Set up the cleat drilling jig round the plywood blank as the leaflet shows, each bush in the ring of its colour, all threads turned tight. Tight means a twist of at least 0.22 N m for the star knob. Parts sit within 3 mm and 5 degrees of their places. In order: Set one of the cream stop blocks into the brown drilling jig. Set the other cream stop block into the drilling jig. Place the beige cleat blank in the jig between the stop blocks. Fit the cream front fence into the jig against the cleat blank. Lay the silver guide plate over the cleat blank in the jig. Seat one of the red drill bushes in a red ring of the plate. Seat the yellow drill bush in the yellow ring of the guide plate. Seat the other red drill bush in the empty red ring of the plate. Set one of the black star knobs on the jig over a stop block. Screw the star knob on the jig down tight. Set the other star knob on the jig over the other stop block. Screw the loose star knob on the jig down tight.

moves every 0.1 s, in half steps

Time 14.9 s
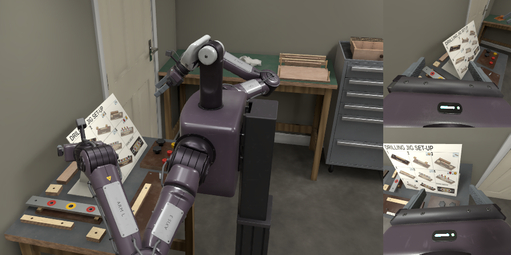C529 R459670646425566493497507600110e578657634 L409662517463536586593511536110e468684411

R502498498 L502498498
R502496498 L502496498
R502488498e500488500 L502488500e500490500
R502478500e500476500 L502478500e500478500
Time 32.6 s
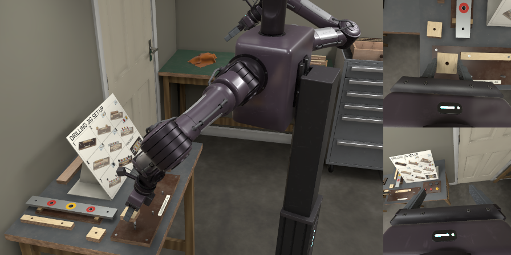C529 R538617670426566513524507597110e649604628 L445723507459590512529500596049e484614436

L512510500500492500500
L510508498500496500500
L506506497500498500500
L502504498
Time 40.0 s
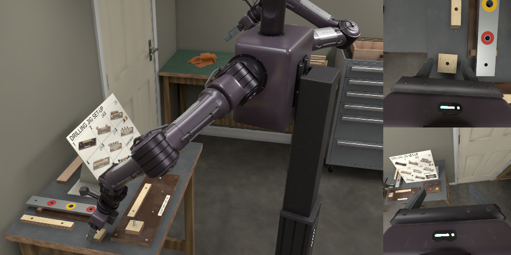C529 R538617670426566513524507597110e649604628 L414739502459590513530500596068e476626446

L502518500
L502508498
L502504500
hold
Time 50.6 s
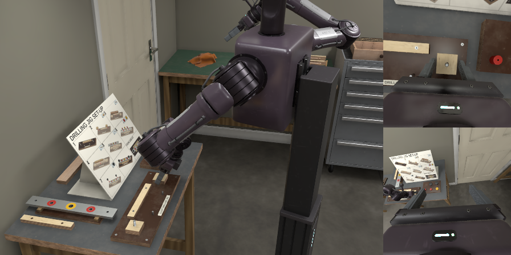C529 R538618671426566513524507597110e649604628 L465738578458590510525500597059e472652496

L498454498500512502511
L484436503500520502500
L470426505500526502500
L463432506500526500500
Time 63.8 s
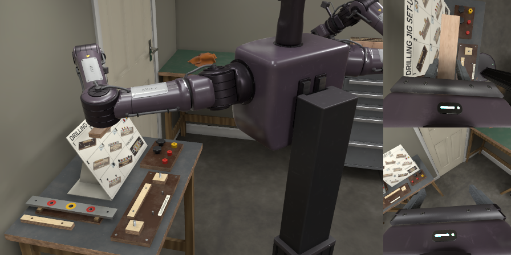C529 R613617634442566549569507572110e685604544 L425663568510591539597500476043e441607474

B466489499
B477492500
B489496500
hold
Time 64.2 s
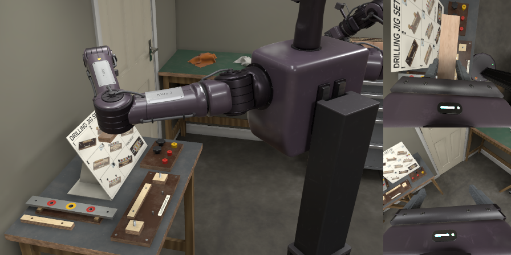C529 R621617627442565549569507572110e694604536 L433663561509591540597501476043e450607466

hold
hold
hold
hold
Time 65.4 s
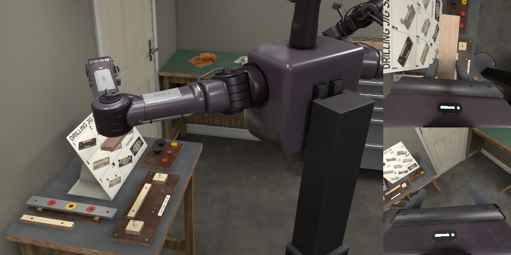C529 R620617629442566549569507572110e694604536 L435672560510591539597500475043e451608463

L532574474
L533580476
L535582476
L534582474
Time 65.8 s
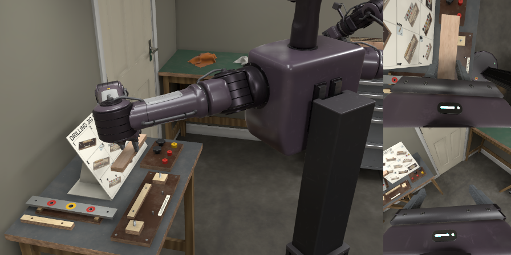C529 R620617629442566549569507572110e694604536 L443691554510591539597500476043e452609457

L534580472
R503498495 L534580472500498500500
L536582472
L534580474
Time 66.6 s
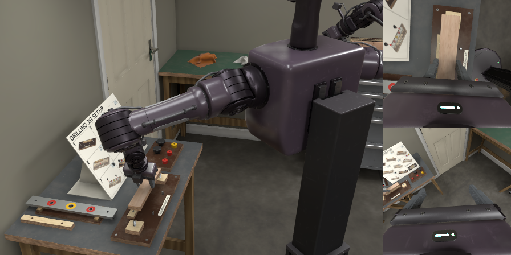C529 R620617629442566549569507572110e694604536 L455723545510591539597500476043e454615456

L513534490
L509524492
L505516493
L503510495
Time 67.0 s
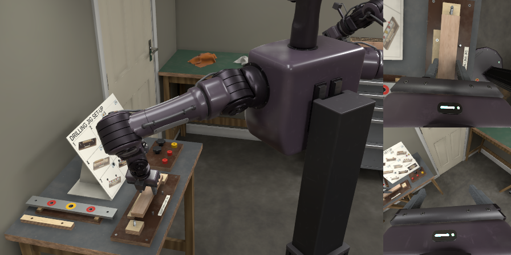C529 R620617628442566549569507572110e694604536 L457728544509591539597500476043e454618457

L502506498
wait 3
L502498498
hold
hold
L502500498
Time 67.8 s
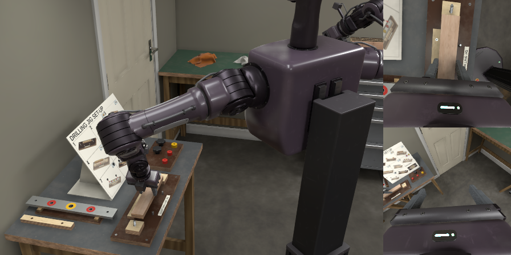C529 R620617628442566549569507572110e694604536 L457729544510591539597500476043e454618458

L504504497
L506508497
L504510497
L502510498
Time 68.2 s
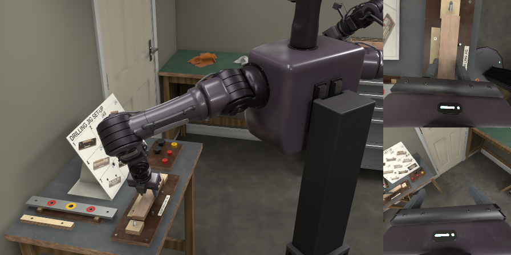C529 R620617628442566549569507572110e694604536 L458732543510591539597500476043e454619458

L500510498
L500508498
L500508500
L498508500
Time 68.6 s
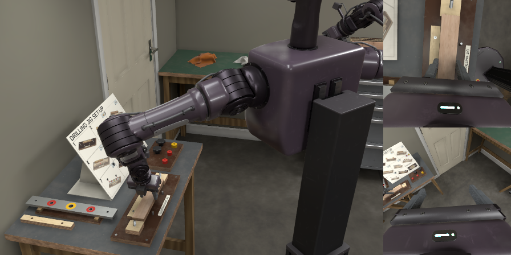C529 R620617628442566549569507572110e694604536 L458734544510591539597500476043e454621459

L498510498
L500510498
L502508498
L502504498
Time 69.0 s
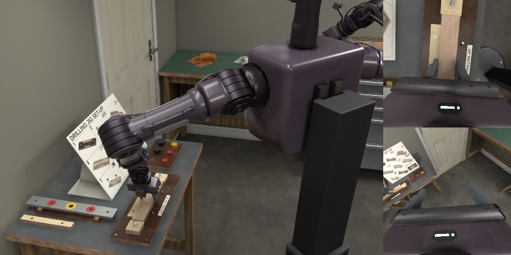C529 R620617628442566549569507572110e694604536 L457736544509591539597500476043e454622460

hold
hold
L500502498500500500510
hold
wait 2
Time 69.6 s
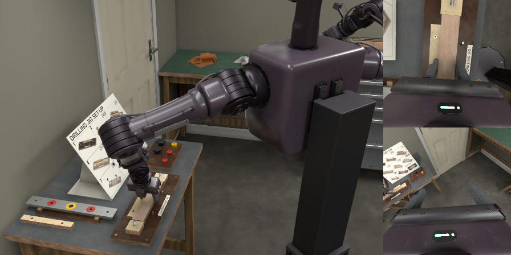C529 R620617628442566549569507572110e694604536 L457736544509591540597501476046e454622460

hold
hold
L498502498500500500494
L496488499500496500500
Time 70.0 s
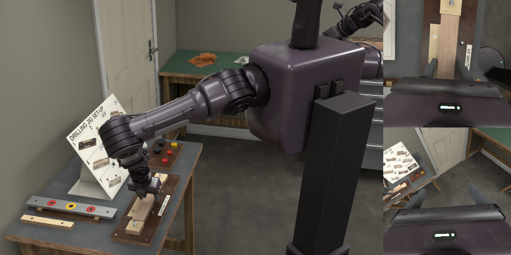C529 R620617629442566549569507572110e694604536 L457736543509591539597501477053e454622460

L492468499502490500500
L475456494502480500500
L449458484502468500500
L426470480502460500500
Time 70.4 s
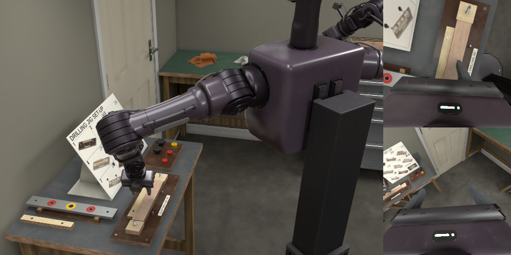C529 R620617628442566549569507572110e694604536 L449728542502591542600500495047e454617455

L411486476504454499500
L403498475504452499500
L398504474502452500500
L399506476502452502500
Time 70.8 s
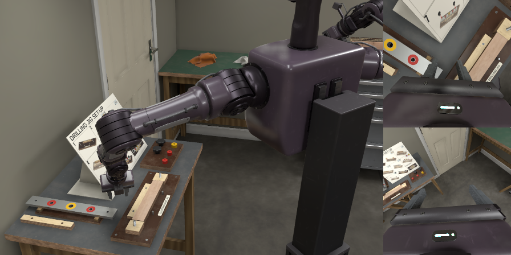C529 R620617628442566549569507572110e694604536 L427727537487590541595500531047e455615454

L402506473502454502500
L404506471502454502500e496504513
L402504471503452504500
L402504473503452504500
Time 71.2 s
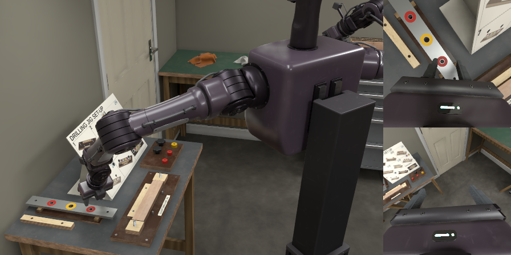C529 R620617628442566549569507572110e694604536 L405729531471589536578500563047e454617456

L404506471502452502500
L404506471502452502500
L404504471501452504500
L408506472501456504500
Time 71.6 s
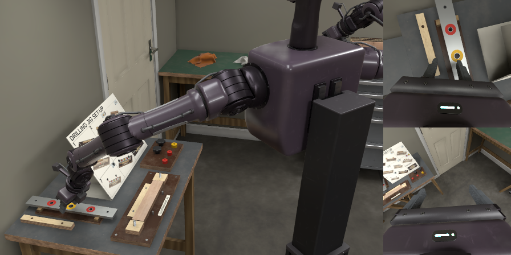C529 R620617628442566549569507572110e694604536 L384731525459588524550500587047e453622463

L417506475500460502500
L431506477500464502500
L446504482501472504500
L461506486500480502500
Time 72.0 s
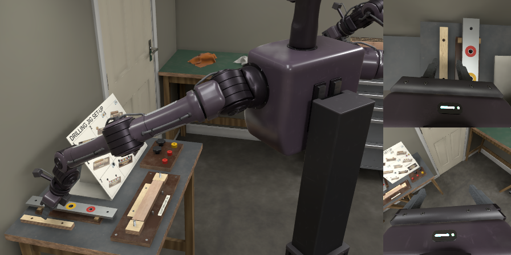C529 R619617628443566549569507572110e694604536 L369733521454588514528499596047e453629474

L474504490500486502500
L487504494
L495502497
hold
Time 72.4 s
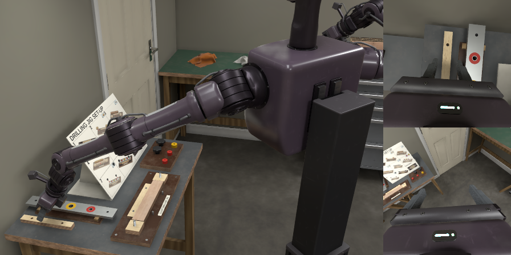C529 R620617628442566549569507572110e694604536 L366734520453587512523499597047e454632479

hold
L502500498500500500496
L500512498
L500524500498498500500
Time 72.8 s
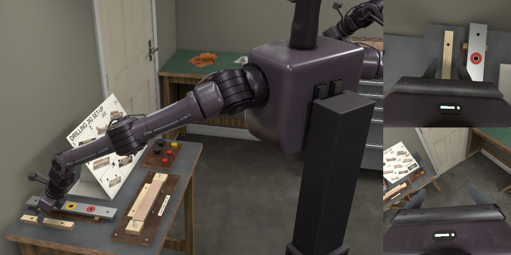C529 R620617628442566549569507572110e694604536 L366736519453587512523500597047e454633481

L502526502
L502520500
L502510498
L504504497
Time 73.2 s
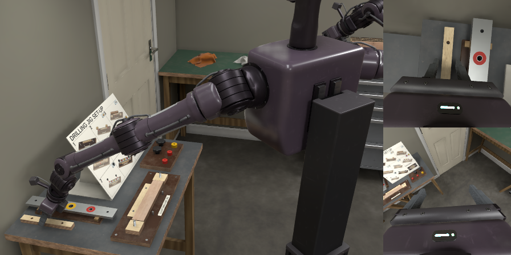C529 R620617629442566549569507572110e694604536 L365740520453587511523500597043e457637488

hold
hold
hold
hold
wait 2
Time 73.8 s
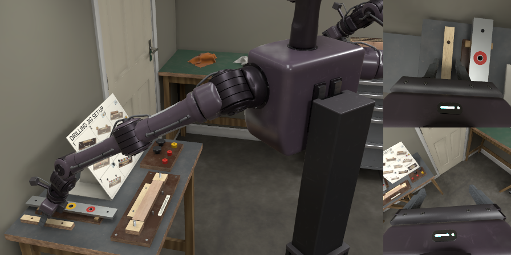C529 R620617628442566549569507572110e694604536 L366740520453587511523500597043e457638488

hold
L504496499
hold
hold
hold
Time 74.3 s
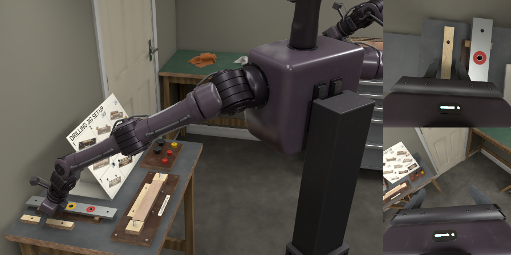C529 R620617628442566549569507572110e694604536 L366740520453587511523500597043e457637488

L502498498500500500471
hold
hold
hold
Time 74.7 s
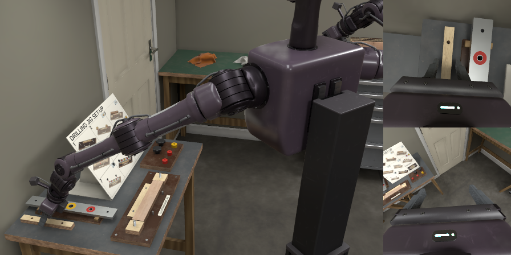C529 R620617628442566549569507572110e694604536 L366740520453587511523500597039e457637488

hold
hold
hold
hold
L504488499502504500500
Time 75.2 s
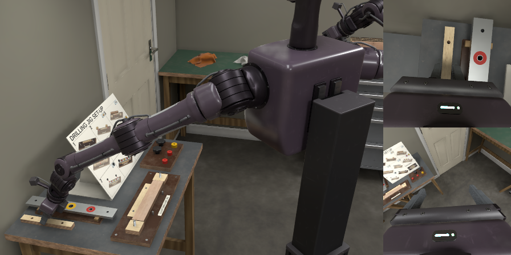C529 R620617628442566549569507572110e694604536 L366740520453587511523500597024e457637488

L508470501502508500500
L520456499500516500500
L542452499500524500500
L561458500500530500500
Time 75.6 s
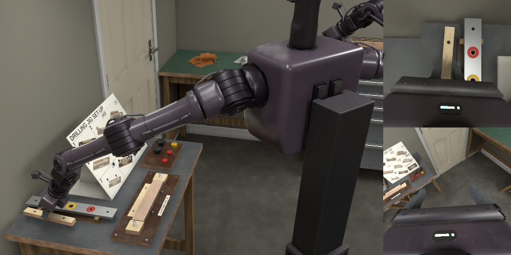C529 R619617628442566549569507572110e694604536 L370733520454587516534500594024e453629473

L576468504500534500500
L586478506500534500500
L590484505502534500500
L590488504502536498500
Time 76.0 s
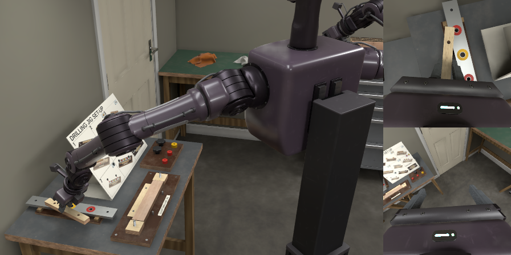C529 R620617628442566549569507572110e694604536 L388727521459587527556501583024e454618457

L590488504500536498500
L590490504500536500500
L589490502500534500500
L588488504500534500500
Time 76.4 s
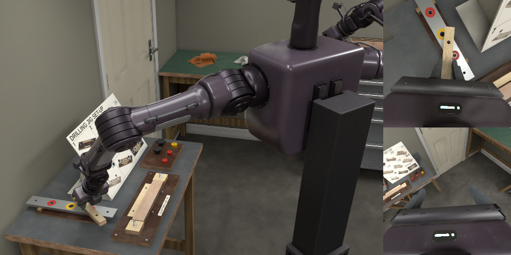C529 R620617628442566549569507572110e694604536 L405726521467587536574500567024e456610449

L588488506500536500500
L589488510502536500500
L589488512502534498500
L587488514500534498500
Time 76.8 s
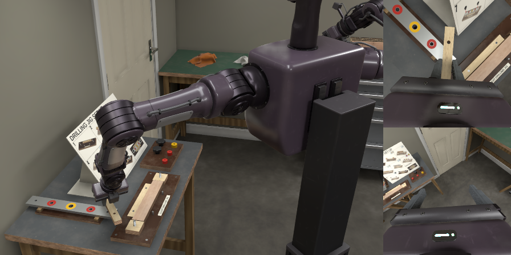C529 R620617628442566549569507572110e694604536 L426723523479587544591500542024e457605446

L586490518500534500500
L585490523500534500500
L584488529500536500500
L581488535500536500500
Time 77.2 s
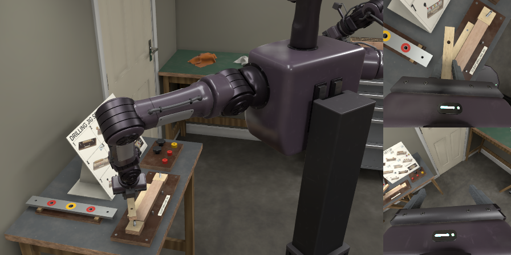C529 R620617628442566549569507572110e694604536 L445720528491588548599500517024e458603445

L578492542500534500500
L570498545500532500500
L561508541500530500500
L550520532500526498500
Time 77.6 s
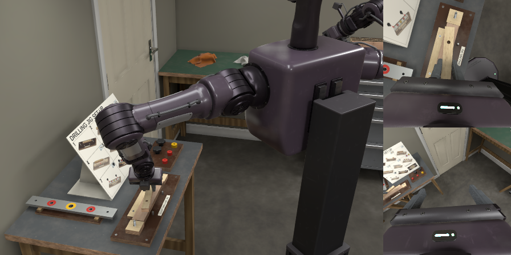C529 R620617628442566549569507572110e694604536 L459720537502588548600501495024e456609448

L534528521500522498500
L520528511502516500500
L513526504500512500500
L508520499500508500500
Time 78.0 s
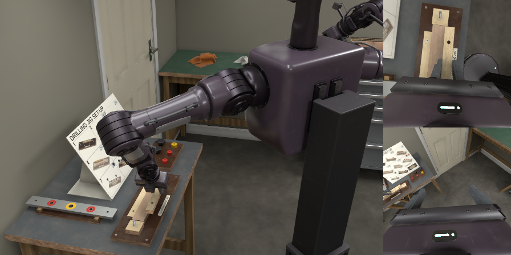C529 R620617628442566549569507572110e694604536 L466727541510587547598500479024e455615452

L502514498500504500500
L502508498500502500500
L500504500
L500502498
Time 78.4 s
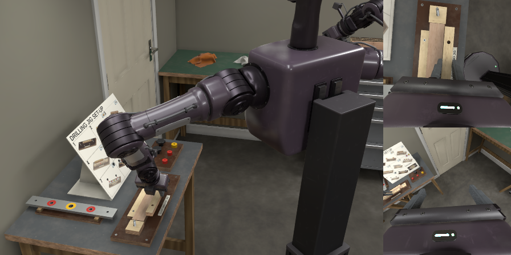C529 R620617628442566549569507572110e694604536 L466729541512588547597500476024e455617453

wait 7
L500500498
hold
hold
hold
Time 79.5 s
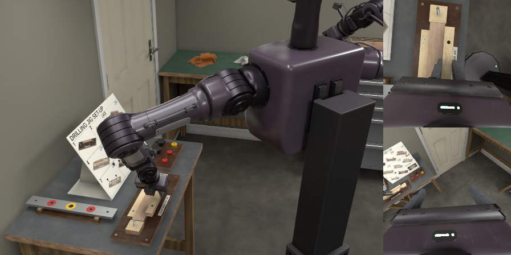C529 R620617628442566549569507572110e694604536 L466729541511588547597500477024e455617453

L502502498e497498507
L500506500
L500508500
L502510498
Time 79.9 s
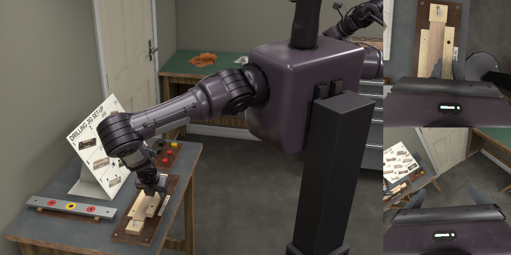C529 R620617628442566549569507572110e694604536 L466730542511588547597500477024e455618454

L502510498
L502510498
L502510498
L500510498
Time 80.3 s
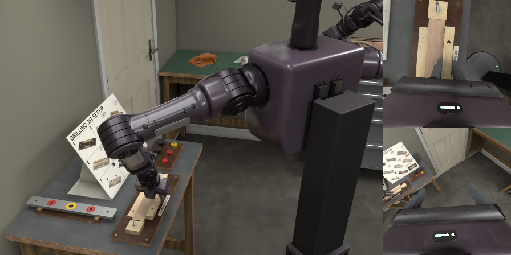C529 R620617628442566549569507572110e694604536 L466733541511588547597500477024e455619455

L500506498
hold
hold
L502500498500500500510
hold
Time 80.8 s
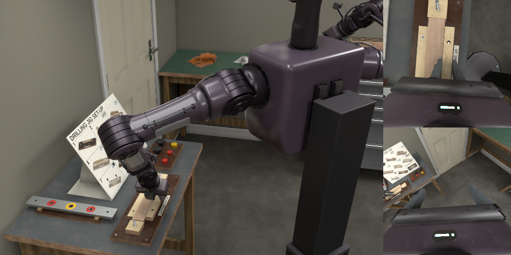C529 R620617628442566549569507572110e694604536 L466734541511588547597500476024e455620455

hold
hold
L498492498500498500532
L496472499500490500500
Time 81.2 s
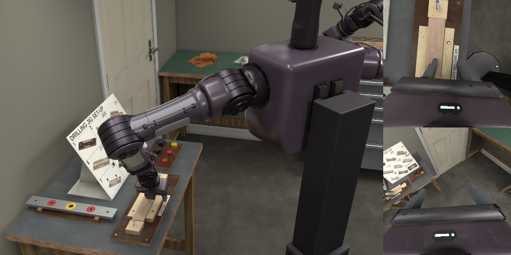C529 R620617629442566549569507572110e694604536 L465733541511588547598500478055e455619455

L483456497500480502500
L458450489498468500500
L433458485498458500500
L412476480498450500500
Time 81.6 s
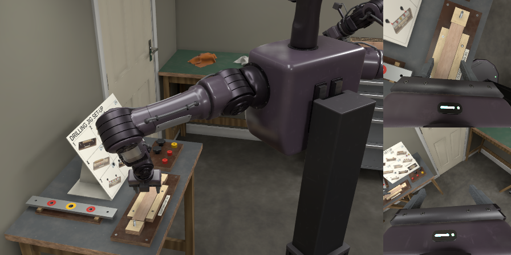C529 R620617628442566549569507572110e694604536 L455724539498588547600500505066e455612451

L397492480498446500500
L394500485498446498500
L395500489498448498500
L395498493498448500500
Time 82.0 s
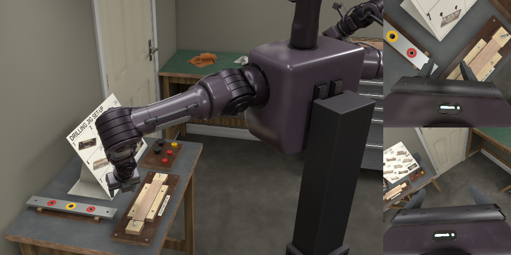C529 R620617628442566549569507572110e694604536 L434724537482589542592499540066e455612451

L395498493496446501500
L398498494498446498500
L398498496498448498500
L398500494498448498500
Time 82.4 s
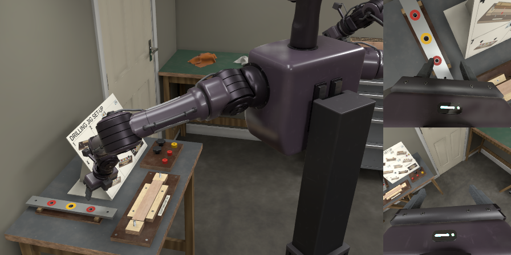C529 R620617628442566549569507572110e694604536 L408724536467590528565500576066e454617457

L400500496498448498500
L410506496498452498500e492532560
L425512498500458498500
L441516498500466500500
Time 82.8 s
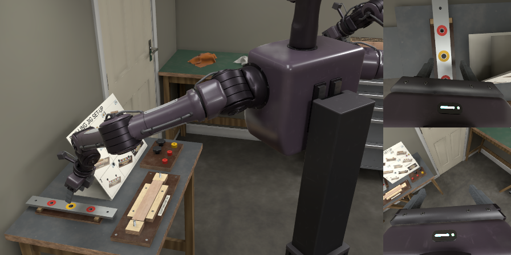C529 R619617628442566549569507572110e694604536 L389726535462591515535499594066e452625469

L461520496498476500500
L481518497498484500500
L493514497500490500500
L498510498
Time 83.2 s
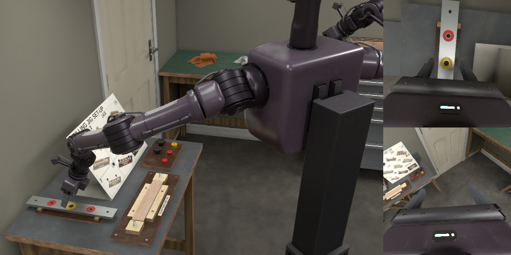C529 R620617628442566549569507572110e694604536 L384730535461591510524500597066e453629476

hold
L502500498
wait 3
L502498500
hold
L504498499
